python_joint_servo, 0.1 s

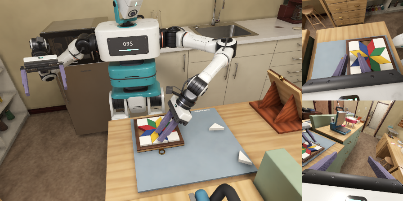R joints -7 56 46 141 -101 75 4, 433 -322 270, 84 31 -44, 40 -91 11, 128. L joints 92 46 -100 89 -62 56 -50, 532 122 68, 8 -57 -82, -99 -14 0, 39. Torso joints 356. Base. Camera 1144 90 669, -82 1 -57, 5 100 -6
right.servo_j([-0.130, 0.984, 0.795, 2.468, -1.769, 1.314, 0.078])
right.gripper.move(0.128)
left.servo_j([1.605, 0.809, -1.749, 1.547, -1.081, 0.979, -0.873])
left.gripper.move(0.039)
torso.move(0.356)
base.move(0.000, 0.000, 0.000)

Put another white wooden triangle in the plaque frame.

right.servo_j([-0.132, 0.981, 0.794, 2.470, -1.772, 1.313, 0.077])
left.servo_j([1.638, 0.869, -1.764, 1.587, -1.104, 0.945, -0.772])
left.gripper.move(0.048)
torso.move(0.357)
